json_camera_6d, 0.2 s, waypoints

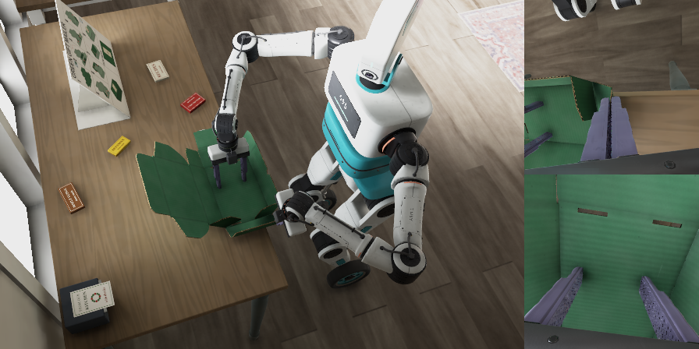R -107 22 1745, 2 70 71, 94 -26 23, 80. L 56 144 1566, -17 24 96, 30 94 -18, 2. Base. Camera 1514, 6 -53 -85
{"right": {"position": [-0.107, 0.022, 1.745], "rotation": [-0.347, -0.665, 0.661, 0.937, -0.262, 0.229], "gripper": 0.080}, "left": {"position": [0.056, 0.144, 1.566], "rotation": [0.937, -0.260, 0.234, 0.305, 0.935, -0.180], "gripper": 0.002}, "base": [0.000, 0.000, 0.000]}

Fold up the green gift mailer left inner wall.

{"right": {"position": [-0.105, 0.027, 1.751], "rotation": [-0.346, -0.662, 0.665, 0.938, -0.262, 0.227], "gripper": 0.080}, "left": {"position": [0.059, 0.162, 1.573], "rotation": [0.937, -0.264, 0.230, 0.271, 0.962, -0.002], "gripper": 0.024}, "base": [0.000, 0.000, -0.001]}
